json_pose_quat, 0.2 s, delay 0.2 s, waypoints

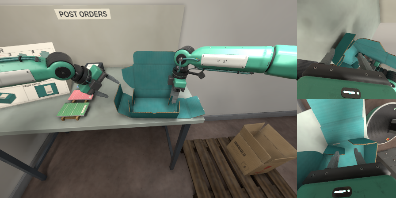R 603 -116 75, -3 8 -100, -100 1 4, 49. L 582 187 138, 44 -50 -74, 40 -63 66, 76. Base. Head 1 41. Camera 138 3 466, 75 1 -66, 2 -100 0
{"right": {"position": [0.603, -0.116, 0.075], "rotation": [0.017, -0.701, 0.712, 0.042], "gripper": 0.049}, "left": {"position": [0.582, 0.187, 0.138], "rotation": [0.327, 0.892, 0.278, 0.145], "gripper": 0.076}, "base": [0.000, 0.000, 0.000], "head": [0.020, 0.716]}

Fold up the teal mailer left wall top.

{"right": {"position": [0.603, -0.116, 0.071], "rotation": [0.018, -0.700, 0.713, 0.041]}, "left": {"position": [0.573, 0.157, 0.158], "rotation": [0.245, 0.811, 0.517, 0.121]}}
